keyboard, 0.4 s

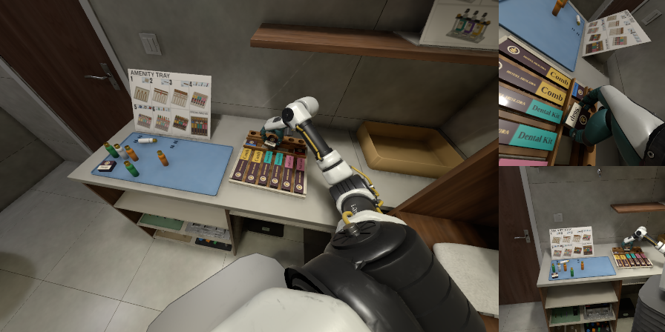R 113 496 584, 8 99 13, -89 1 45, 47, tips 16 17 125, 22 79 127, 4 78 127, -10 40 66, -21 39 60. Base. Head -32 47. Camera 579, 2 76 65, 100 -2 0

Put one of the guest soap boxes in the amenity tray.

> d48 w1 i2 q10 x15
